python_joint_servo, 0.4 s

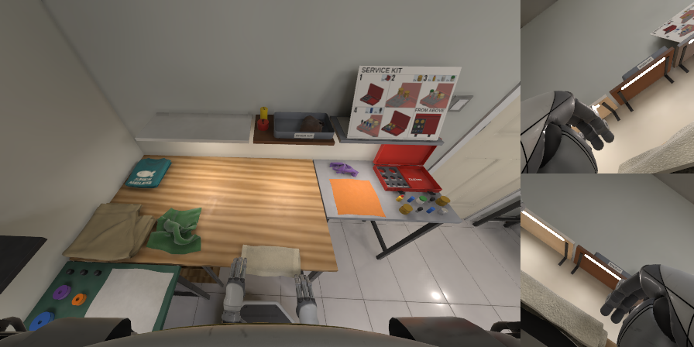R joints -6 25 -82 55 -104 -95 151, 266 -156 -3, 88 2 -47, 47 1 88, 56, tips 13 15 134, 25 87 135, 7 87 135, -11 87 131. L joints 0 21 -83 62 -103 -88 140, 323 72 29, 88 -8 -47, -47 4 -88, 56, tips 13 -15 134, 25 -87 135, 6 -86 135, -11 -87 131. Torso joints 920. Base. Head 0 48. Camera 130 -1 837, 67 0 -74, 0 -100 0
right.servo_j([-0.102, 0.431, -1.435, 0.956, -1.822, -1.654, 2.629])
right.gripper.move(0.056)
right.move_thumb(0.013, 0.015, 0.134)
right.move_index(0.025, 0.087, 0.135)
right.move_middle(0.007, 0.087, 0.135)
right.move_ring(-0.011, 0.087, 0.131)
left.servo_j([-0.005, 0.368, -1.448, 1.080, -1.801, -1.529, 2.452])
left.gripper.move(0.056)
left.move_thumb(0.013, -0.015, 0.134)
left.move_index(0.025, -0.087, 0.135)
left.move_middle(0.006, -0.086, 0.135)
left.move_ring(-0.011, -0.087, 0.131)
torso.move(0.920)
base.move(0.000, 0.000, 0.000)
head.move(-0.002, 0.839)

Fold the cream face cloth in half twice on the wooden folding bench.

right.move_ring(-0.011, 0.088, 0.131)
left.servo_j([-0.008, 0.362, -1.450, 1.062, -1.804, -1.535, 2.464])
left.gripper.move(0.043)
left.move_thumb(0.014, -0.021, 0.134)
left.move_index(0.025, -0.080, 0.135)
left.move_middle(0.006, -0.080, 0.135)
left.move_ring(-0.011, -0.081, 0.131)
